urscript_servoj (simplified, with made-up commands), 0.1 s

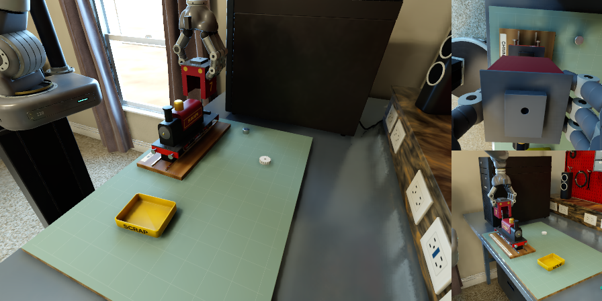R joints -32 17 12 100 -25 75 14, 448 347 252, 0 1 -100, 99 17 0, 79, tips 0 -55 175, 30 47 178, 0 47 178, -30 47 178. Torso joints 772. Base. Camera 938 -273 456, -44 71 -55, 84 54 2
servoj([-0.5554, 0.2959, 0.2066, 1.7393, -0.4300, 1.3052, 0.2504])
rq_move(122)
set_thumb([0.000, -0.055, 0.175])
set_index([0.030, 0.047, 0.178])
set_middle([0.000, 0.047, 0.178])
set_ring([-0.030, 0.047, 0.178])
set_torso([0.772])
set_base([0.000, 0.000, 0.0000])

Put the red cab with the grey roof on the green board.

servoj([-0.5549, 0.2700, 0.2078, 1.6842, -0.4594, 1.4086, 0.2080])
rq_move(148)
set_thumb([0.000, -0.043, 0.175])
set_index([0.030, 0.038, 0.177])
set_middle([0.000, 0.039, 0.177])
set_ring([-0.030, 0.038, 0.177])
set_base([0.000, 0.000, 0.0002])
